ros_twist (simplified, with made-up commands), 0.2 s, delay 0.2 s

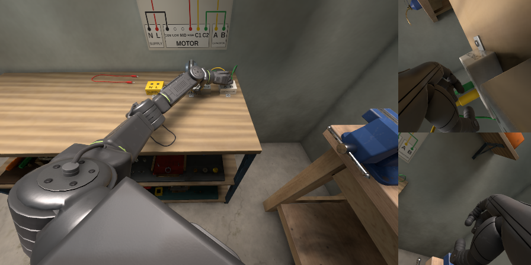R 483 -141 344, 37 10 -92, 89 24 39, 13, tips 14 21 90, 14 58 91, 5 37 62, -8 34 55, -18 33 50. L 777 294 56, 94 11 -33, -11 99 0, 14, tips 14 -21 91, 14 -58 92, 5 -36 61, -8 -34 55, -18 -33 47. Base. Head 32 50. Camera 119 41 450, 54 34 -77, 53 -85 0

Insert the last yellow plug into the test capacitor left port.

right_twist: {linear: {x: 0.000, y: 0.000, z: 0.000}, angular: {x: 0.00, y: 0.00, z: 0.00}}
right_gripper: {position: 0.013}
right_thumb: {thumb_x: 0.000, thumb_y: 0.000, thumb_z: 0.000}
right_index: {index_x: 0.000, index_y: 0.000, index_z: 0.000}
right_middle: {middle_x: 0.000, middle_y: 0.000, middle_z: 0.000}
right_ring: {ring_x: 0.000, ring_y: 0.000, ring_z: 0.000}
right_little: {little_x: 0.000, little_y: 0.000, little_z: 0.000}
left_twist: {linear: {x: -0.100, y: -0.011, z: 0.097}, angular: {x: 0.00, y: 0.00, z: 0.00}}
left_gripper: {position: 0.014}
left_thumb: {thumb_x: 0.000, thumb_y: 0.000, thumb_z: 0.000}
left_index: {index_x: 0.000, index_y: 0.000, index_z: 0.000}
left_middle: {middle_x: 0.000, middle_y: 0.000, middle_z: 0.000}
left_ring: {ring_x: 0.000, ring_y: 0.000, ring_z: 0.000}
left_little: {little_x: 0.000, little_y: 0.000, little_z: 0.006}
cmd_vel: {linear: {x: 0.000, y: 0.000}, angular: {z: 0.00}}
head: {pan: 0.00, tilt: 0.00}
